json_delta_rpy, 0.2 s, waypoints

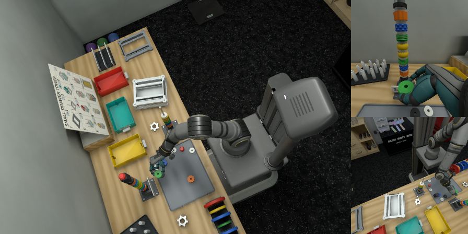R 474 -25 894, 22 67 -71, 95 -31 0, 20, tips 13 18 104, 12 64 106, 5 37 55. Base. Camera 290 330 2268, -1 -40 -92, -91 38 -16

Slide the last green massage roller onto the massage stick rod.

{"arm": {"position": {"x": -7.6, "y": -32.8, "z": 60.8}, "rotation": {"roll": 0.0, "pitch": 0.0, "yaw": 0.5}, "grip": 0.06, "thumb": {"thumb_x": 1.0, "thumb_y": 12.0, "thumb_z": -2.0}, "index": {"index_x": 1.0, "index_y": -12.0, "index_z": -2.0}, "middle": {"middle_x": 0.0, "middle_y": 1.0, "middle_z": -1.8}}, "base": {"forward": 0.2, "left": 0.1, "turn_left": 0.0}}
